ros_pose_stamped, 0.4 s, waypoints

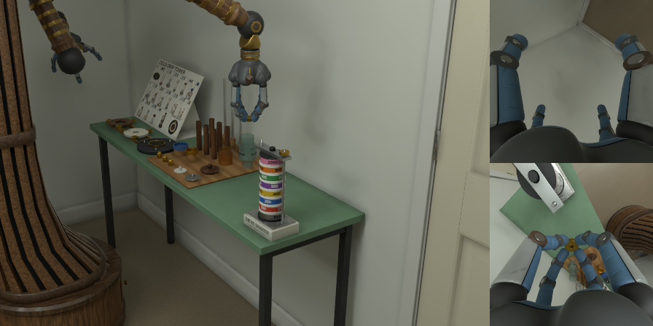R 484 -771 337, 0 0 -100, -19 98 1, 23, tips 0 -21 179, 22 1 179, 0 21 179, -21 0 178. L 395 581 246, 39 42 -82, -23 -82 -53, 195, tips 0 110 179, 110 0 179, 0 -110 179, -110 0 179. Base. Camera -583 -2370 951, 51 77 -37, 84 -55 0
right_pose: {position: {x: 0.4838, y: -0.7710, z: 0.3373}, orientation: {x: 0.094, y: -0.996, z: -0.003, w: 0.001}}
right_gripper: {position: 0.0233}
right_thumb: {thumb_x: 0.0000, thumb_y: -0.0215, thumb_z: 0.1787}
right_index: {index_x: 0.0223, index_y: 0.0008, index_z: 0.1787}
right_middle: {middle_x: -0.0003, middle_y: 0.0215, middle_z: 0.1788}
right_ring: {ring_x: -0.0210, ring_y: 0.0005, ring_z: 0.1785}
left_pose: {position: {x: 0.3949, y: 0.5812, z: 0.2461}, orientation: {x: -0.939, y: 0.166, z: -0.162, w: 0.253}}
left_gripper: {position: 0.1954}
left_thumb: {thumb_x: 0.0000, thumb_y: 0.1097, thumb_z: 0.1788}
left_index: {index_x: 0.1098, index_y: 0.0000, index_z: 0.1788}
left_middle: {middle_x: 0.0000, middle_y: -0.1098, middle_z: 0.1788}
left_ring: {ring_x: -0.1098, ring_y: 0.0000, ring_z: 0.1788}
base: {forward: 0.0000, left: 0.0000, turn_left: 0.000}

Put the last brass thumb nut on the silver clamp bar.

right_pose: {position: {x: 0.4791, y: -0.8411, z: 0.3405}, orientation: {x: 0.126, y: -0.992, z: 0.002, w: -0.001}}
right_gripper: {position: 0.0095}
right_thumb: {thumb_x: -0.0020, thumb_y: -0.0104, thumb_z: 0.1727}
right_index: {index_x: 0.0067, index_y: 0.0006, index_z: 0.1709}
right_middle: {middle_x: 0.0006, middle_y: 0.0045, middle_z: 0.1698}
right_ring: {ring_x: -0.0098, ring_y: 0.0013, ring_z: 0.1732}
left_pose: {position: {x: 0.3950, y: 0.5812, z: 0.2461}, orientation: {x: -0.939, y: 0.165, z: -0.162, w: 0.253}}
base: {forward: 0.0000, left: -0.0007, turn_left: 0.000}
